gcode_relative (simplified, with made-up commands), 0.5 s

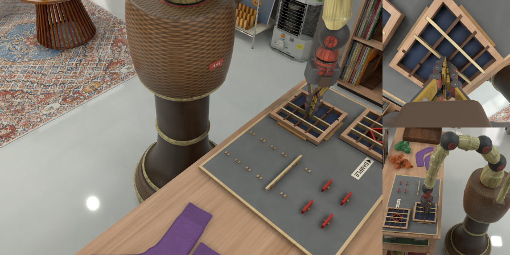R 491 176 49, 0 0 -100, -64 -77 1, 0. Base. Camera 918 -680 843, -55 44 -71, 63 78 0

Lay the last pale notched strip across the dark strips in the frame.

G91 G1 X32.4 Y-73.0 Z26.6 A0.0 B-0.1 C-10.4 S22.0
